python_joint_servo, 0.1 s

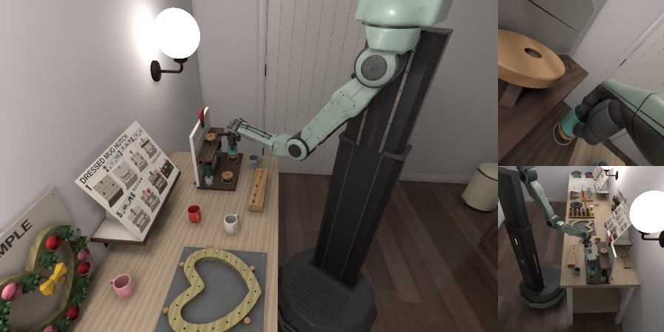R joints 86 26 67 -37 -62 58, 18 -684 117, -10 -14 -98, -70 -69 17, 3, tips 19 42 148, 30 63 150, 8 64 149, -13 52 67. Torso joints 758. Base. Camera 913 240 896, -61 -54 -58, -66 75 -1
arm.servo_j([1.510, 0.449, 1.169, -0.650, -1.085, 1.009])
arm.gripper.move(0.003)
arm.move_thumb(0.019, 0.042, 0.148)
arm.move_index(0.030, 0.063, 0.150)
arm.move_middle(0.008, 0.064, 0.149)
arm.move_ring(-0.013, 0.052, 0.067)
torso.move(0.758)
base.move(0.000, 0.000, 0.000)

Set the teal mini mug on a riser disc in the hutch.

arm.servo_j([1.510, 0.451, 1.154, -0.652, -1.076, 1.021])
arm.gripper.move(0.000)
arm.move_thumb(0.021, 0.062, 0.141)
arm.move_index(0.028, 0.053, 0.146)
arm.move_middle(0.007, 0.055, 0.145)
